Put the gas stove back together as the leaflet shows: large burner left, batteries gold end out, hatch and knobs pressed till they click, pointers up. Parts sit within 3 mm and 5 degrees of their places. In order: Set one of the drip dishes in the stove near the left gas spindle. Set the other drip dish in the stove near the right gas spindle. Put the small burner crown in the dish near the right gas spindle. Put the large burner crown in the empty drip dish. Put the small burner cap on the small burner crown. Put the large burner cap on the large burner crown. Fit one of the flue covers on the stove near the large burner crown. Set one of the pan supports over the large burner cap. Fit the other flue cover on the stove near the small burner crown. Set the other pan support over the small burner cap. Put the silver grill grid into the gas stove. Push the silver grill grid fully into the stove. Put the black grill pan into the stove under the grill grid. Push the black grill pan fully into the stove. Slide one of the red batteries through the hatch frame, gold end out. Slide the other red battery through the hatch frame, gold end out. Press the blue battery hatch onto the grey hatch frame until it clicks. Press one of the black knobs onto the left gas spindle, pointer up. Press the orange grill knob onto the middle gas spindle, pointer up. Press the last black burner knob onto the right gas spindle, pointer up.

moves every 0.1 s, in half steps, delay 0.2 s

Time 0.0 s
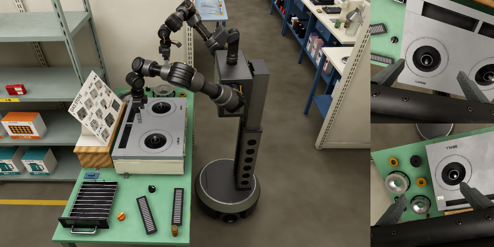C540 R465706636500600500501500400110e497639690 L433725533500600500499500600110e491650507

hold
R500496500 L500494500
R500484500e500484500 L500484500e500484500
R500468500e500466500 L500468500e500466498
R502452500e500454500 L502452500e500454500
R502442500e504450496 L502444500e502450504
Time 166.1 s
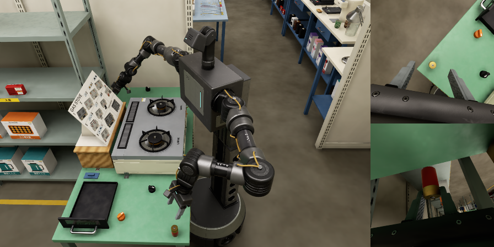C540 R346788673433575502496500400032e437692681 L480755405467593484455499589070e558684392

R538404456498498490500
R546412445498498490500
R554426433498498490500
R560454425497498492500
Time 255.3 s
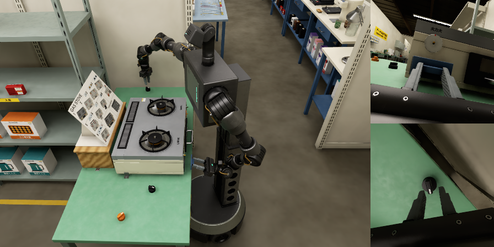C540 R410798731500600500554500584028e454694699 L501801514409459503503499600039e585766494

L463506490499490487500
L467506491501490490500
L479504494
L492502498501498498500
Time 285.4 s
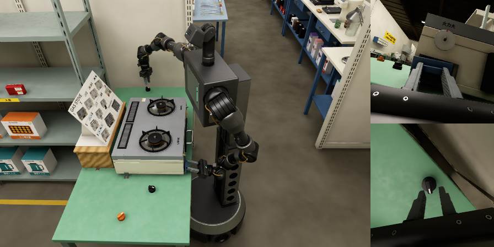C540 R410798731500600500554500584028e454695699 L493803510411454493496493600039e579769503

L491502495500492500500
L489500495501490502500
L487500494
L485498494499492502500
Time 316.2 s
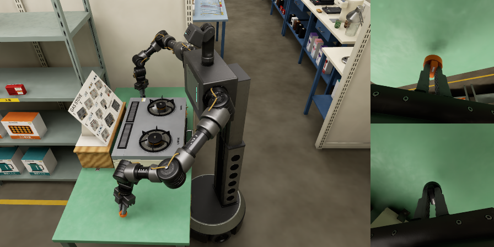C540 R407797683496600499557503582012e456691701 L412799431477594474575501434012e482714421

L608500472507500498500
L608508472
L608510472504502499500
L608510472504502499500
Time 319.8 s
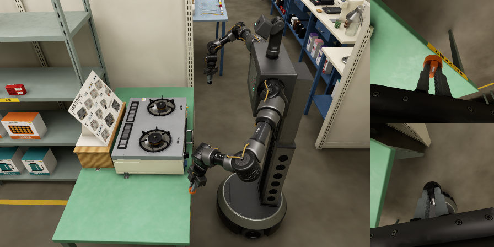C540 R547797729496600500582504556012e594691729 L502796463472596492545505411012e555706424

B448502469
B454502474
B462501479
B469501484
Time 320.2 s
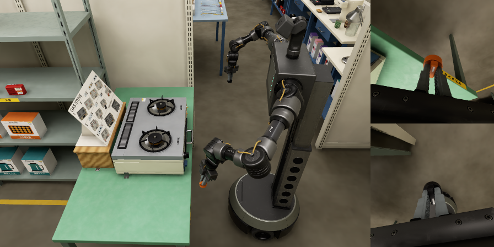C540 R583797732496600501587504549012e635691727 L514796471472596494537505407012e566706428

R494500499 L497502497 B477501488
B486501492
R494502499
hold
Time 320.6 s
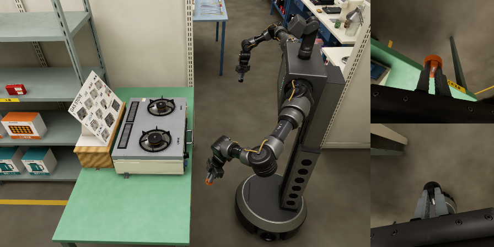C540 R607796732495600501590504544012e658691725 L524796476471596496531505405012e572706430

hold
hold
hold
hold
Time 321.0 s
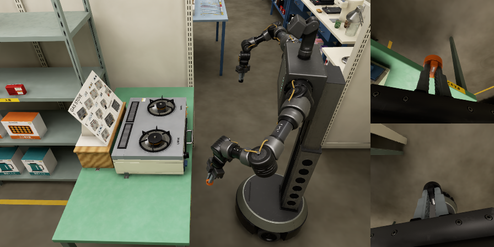C540 R606797732496600501590503544012e658691725 L524797475472596496532505405012e573706429

hold
hold
hold
L496500544512480507500 B500500500
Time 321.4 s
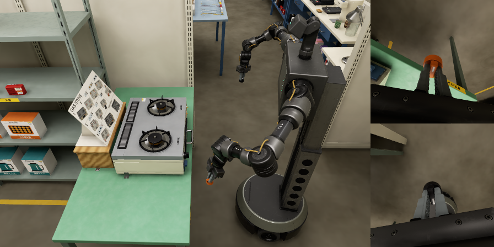C540 R607797732496600501590504544012e659691725 L524796476471596496531505405012e573706430

L495500590524458515500
L493498615529448520500
L492496613531448519500
L493494609533448517500
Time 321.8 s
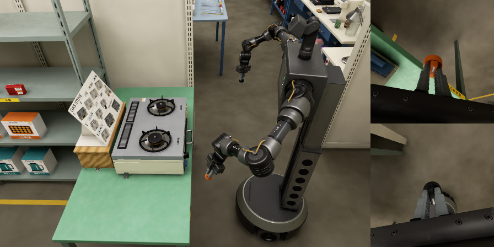C540 R607797732496600501590503544012e659691725 L523796487466594500548518414012e570709432

L495492606537448516500
L494490604537450516500
L495490606539450515500e468542563
L494490604538452513500
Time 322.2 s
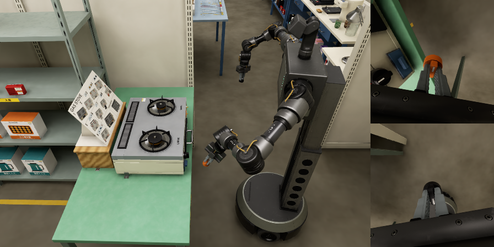C540 R607797732496600501590503544012e659691725 L522795509453588507571542443012e564717442

L494488602538452513500
L493488600540452513500
L492488603542452512500
L493488600542454512500
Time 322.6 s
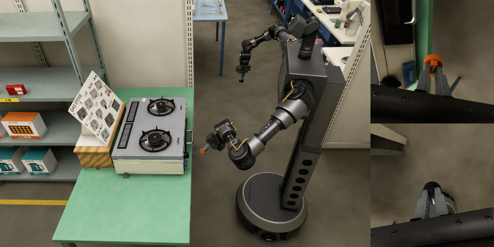C540 R607797733496600501590503544012e659691725 L520793531442580512579559483012e558727456

L493488598542456512500
L493488598544456512500
L491488599545456514500
L489486599546456513500
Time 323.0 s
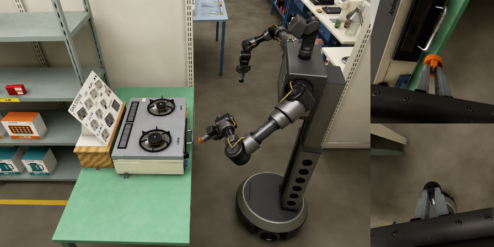C540 R607797732496600501590503544012e659691725 L518791551431571513572564527012e557738472

L486486596546458513500
L486488596546460513500
L484488596547462515500
L484488594549464515500
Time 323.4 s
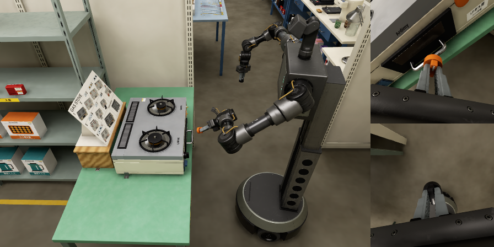C540 R607797732496600501590503544012e659691725 L516789571421560512551555566012e550736490

L481490593549464515500
L477492592551466516500
L472494589549468517500
L468496580547472517500
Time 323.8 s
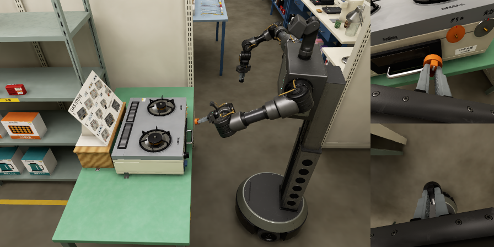C540 R607797733496600501590503544012e659691725 L513787588413549508528535589012e546731514

L469498567543476514500
L479498540527486510500
L493502514
L500502498502500500500
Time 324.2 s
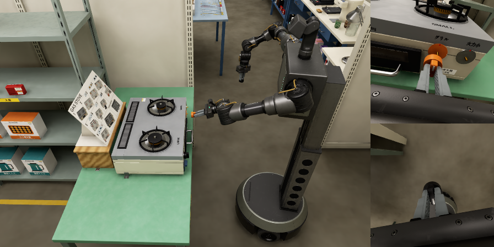C540 R607797733496600501590503544012e659691725 L506786607406535503504502600012e551729535

hold
hold
L498502500
L492500502500502502500
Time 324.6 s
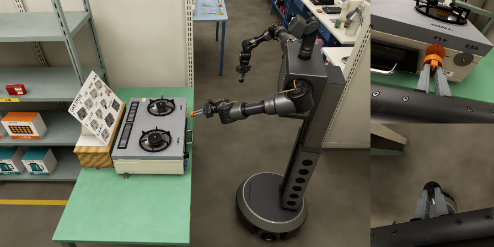C540 R607797732496600501590503544012e659691725 L505786607406534503503500600012e552729538

L488498501
L488498501500502502500
L488500501500502502500
L488500501501502504500
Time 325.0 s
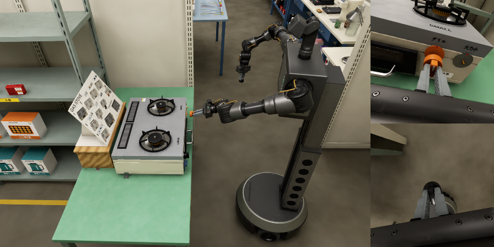C540 R607797733496600501590503544012e659691725 L504786607406533504504499600012e552729538

L488498501
L488498501500500502500
L488500501
L488500501
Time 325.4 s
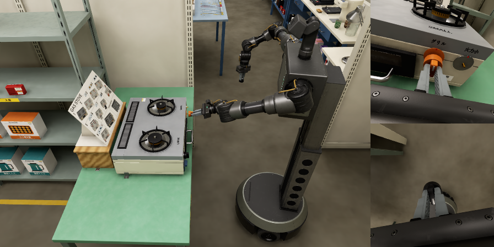C540 R607797733496600501590503544012e659691725 L501786608405532505505499600012e551728538

L490500500
L489500498
L487500499
L487498499
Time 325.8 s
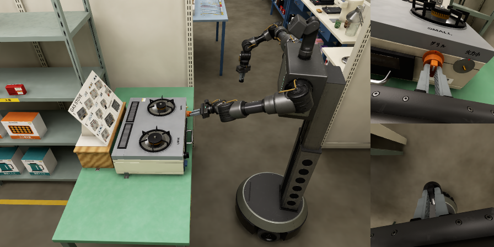C540 R607797732496600501590503544012e659691725 L499786608405531505505499600012e552728539

L485498499
L481500498
L477500499
L473500498e498488507
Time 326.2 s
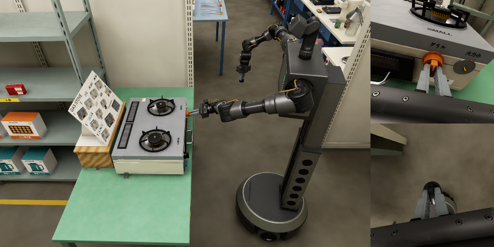C540 R608797732496600501590504544012e659691725 L498786608405532505505499600012e552728539

L467500498
L463500499
L458500498
L454500499
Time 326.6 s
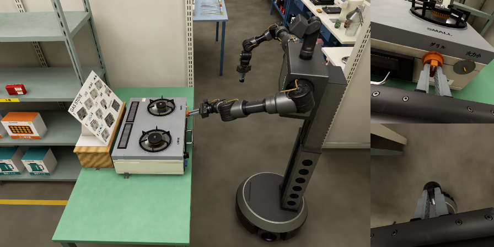C540 R608796732495600501590504544012e659691725 L498786608406532505505499600012e552727540

L492506500500500500500
hold
hold
hold
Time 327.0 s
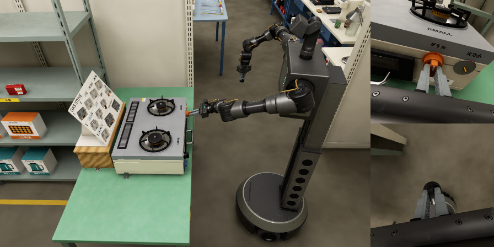C540 R608797732496600501590504544012e659691725 L498786608406533504504499600012e552727539

L490506500
hold
L496504501
hold
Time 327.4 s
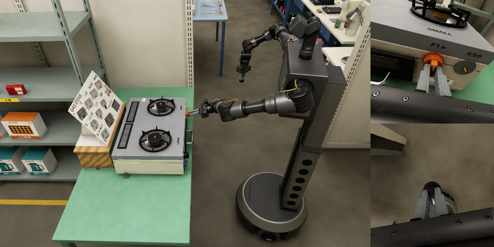C540 R608797732496600501590504544012e659691725 L498786608406533504504499600012e552727539

hold
hold
L500500500
hold
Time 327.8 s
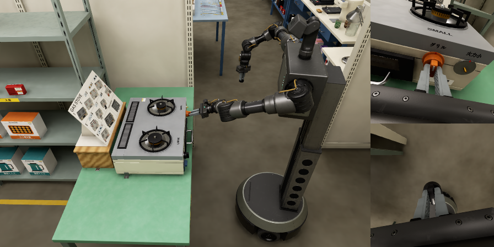C540 R607797732496600501590503544012e659691725 L498786608406533504504499600012e552727539

hold
hold
L500500500500500500514
hold
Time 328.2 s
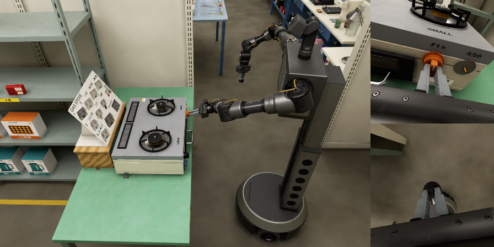C540 R607797732496600501590503544012e659691725 L498786608406533505505499600012e551727539

hold
hold
R500500498 L500500500
R475498475498514511500 L508502500
R443496442496532526500 L520504499
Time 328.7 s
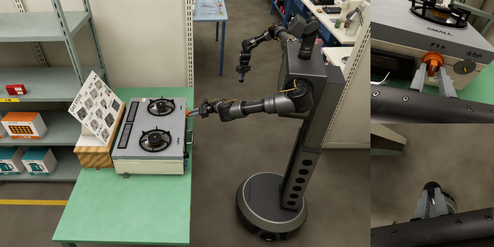C540 R607797733496600501590503544012e659691725 L498786608406533504504499600026e551727539

R423496420494544536500 L533504498
R415494412491548539500 L538502495
R413492412485550541500 L549500472
R411492412481548542500 L560500440
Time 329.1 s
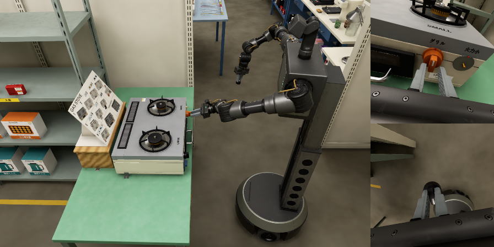C540 R598797723482598501595517526012e660692725 L501786608406533505505499600026e552728539

R411492412479546540500 L551500412
R410492411477544541500 L532500395
R410490409474542539500e457534494 L512500386
R411490412473542540500e450544489 L499502385
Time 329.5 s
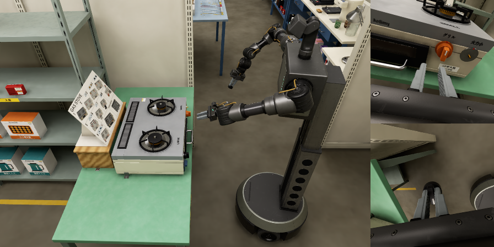C540 R580795706456590501589544491012e658695724 L512786598406533505505499600026e548728531

R411490412468540539500e445552485 L493500384
R413492412466536539500e443566477 L493500386
R412490410464534540500e439574469 L494498417
R415490412464532540500 L497500462
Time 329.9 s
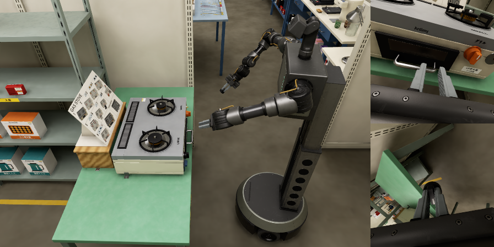C540 R564794690436577501570559461012e648704722 L514787578406533505505499600026e542721515

R415488412462530538500
R415490413460528538500 L500500500
R417488413459524537500e437596429 L500500500
R417488411458520537500e439594418
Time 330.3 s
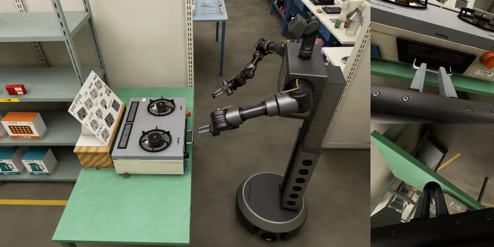C540 R544791669416555501538559429012e636720714 L513786565406533505505499600026e539717509

R416486407458518537500e441590409
R418488407456516538500e446588398
R418486409456514537500e449580391
R421486410455510536500e451572384
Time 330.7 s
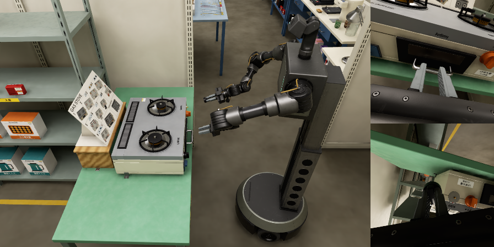C540 R527789652406533502512541409012e624739699 L513786565406533504504499600026e539717509

R428486415459506533500e456560385
R436488421462504530500e461546388
R456490447474502521500e472528420
R482496476
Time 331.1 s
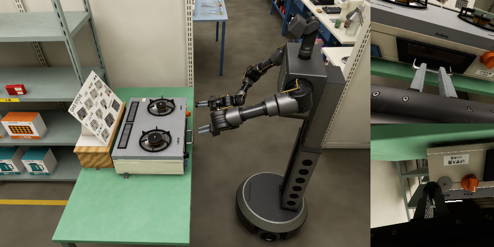C540 R511786634400509503498511401012e614753676 L513786565406533504504499600026e539717509

R497498497499500502500
hold
hold
hold
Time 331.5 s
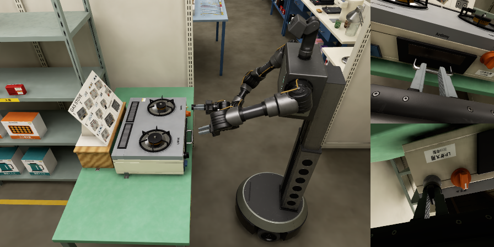C540 R506785627400500503497500400012e610757666 L513787564406533504504499600026e539717509

hold
R497500497
L498500500
hold
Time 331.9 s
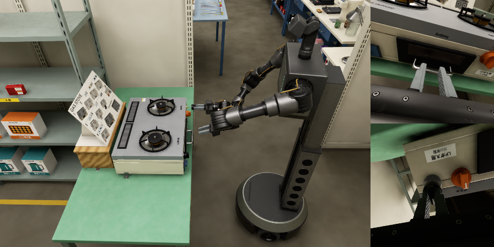C540 R506785627400500503497500400012e610757666 L513786564406533504504499600026e539717509

hold
hold
hold
R496500501
R490500500500500498500
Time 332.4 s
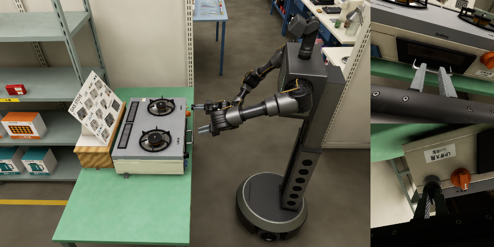C540 R505785626400500503497500400012e610757666 L512787565406533504504499600026e539717509

R488500501
R488500501500498498500
R488500503
R488500503500500498500
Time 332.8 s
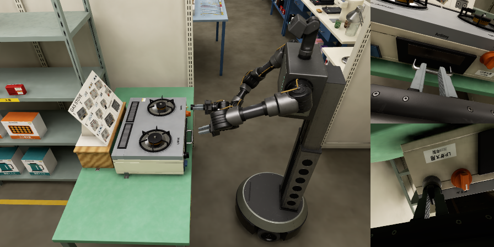C540 R504785626400501503497500400012e609757665 L512786565406533504504499600026e539717509

R488500501500500498500
R487500499
R487500499
R490500500
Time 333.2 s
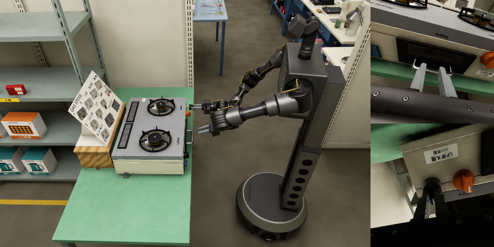C540 R501785627400502503497499400012e608756665 L512787565406533504504499600026e539717509

R490498500
R488500501
R486500501
R486500501 L500500500
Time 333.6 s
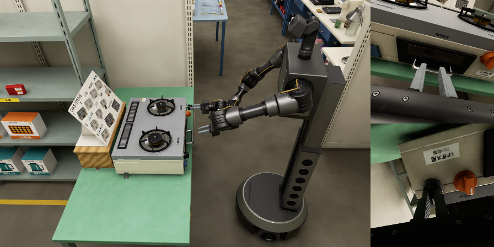C540 R499785627400502502498499400012e607756664 L512786565406533504504499600026e539717509

R488500501
R484500502
R480500501
R474500502
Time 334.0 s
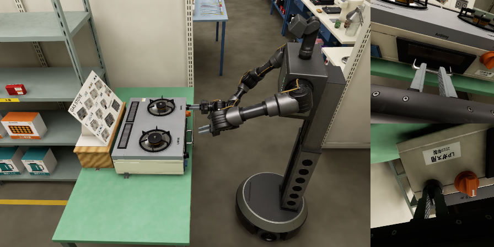C540 R497785627400502502498499400012e606756663 L513786565406533504504499600026e539717509

R470500503
R466500502
R462500503500500498500
R457502502
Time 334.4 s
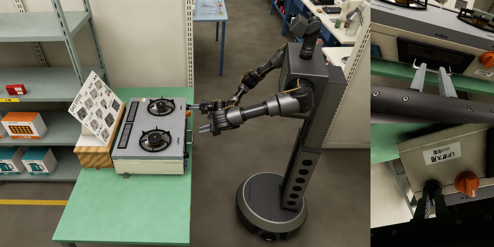C540 R497785627400502502498499400012e606756662 L514786565406533505505499600026e539717509

R492506500500500498500
hold
hold
R489506498
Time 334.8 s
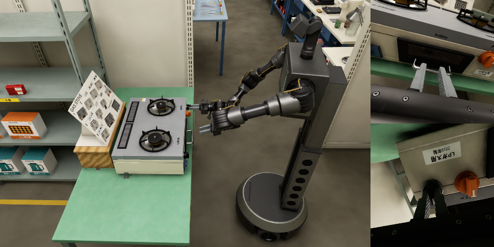C540 R497785627400501503497499400012e606756662 L514786565406533505505499600026e539717509

R490506500 L500500502
hold
R496504499500500500500 L494504501
hold
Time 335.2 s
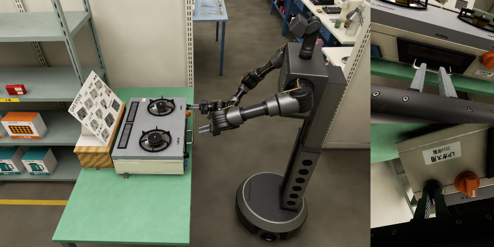C540 R497785627400501503497499400012e606756662 L513786565406533504504499600026e539717509

hold
hold
R496504501500500498514
hold
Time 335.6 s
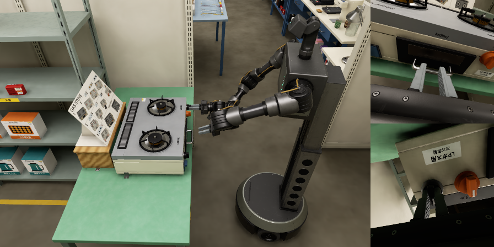C540 R497785627400501503497499400012e606756662 L513786565406533504504499600026e539717509

hold
R496504501
hold
hold
